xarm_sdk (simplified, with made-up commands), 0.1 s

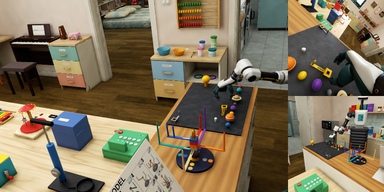R 436 -385 84, 1 0 -100, 89 -45 0, 50, tips 15 15 124, 24 80 126, 7 80 125, -10 40 66, -22 39 60. Base. Camera 933 977 894, -2 -89 -46, -99 9 -13
arm.set_servo_cartesian([436.0, -384.7, 84.4, 179.8, -0.2, 63.1])
arm.set_gripper_position(445)
arm.move_thumb(14.6, 14.5, 124.3)
arm.move_index(23.6, 79.7, 125.8)
arm.move_middle(6.6, 79.8, 125.5)
arm.move_ring(-9.8, 40.2, 66.0)
arm.move_little(-21.6, 39.3, 59.5)
base.move(0.0, 0.0, 0.0)

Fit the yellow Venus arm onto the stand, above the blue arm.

arm.set_servo_cartesian([434.0, -384.7, 61.0, 179.8, -0.3, 63.8])
arm.set_gripper_position(444)
arm.move_thumb(14.6, 14.1, 124.3)
arm.move_index(24.1, 80.4, 125.7)
arm.move_middle(6.7, 80.2, 125.4)
arm.move_ring(-9.8, 40.2, 66.1)
arm.move_little(-21.4, 39.4, 59.6)
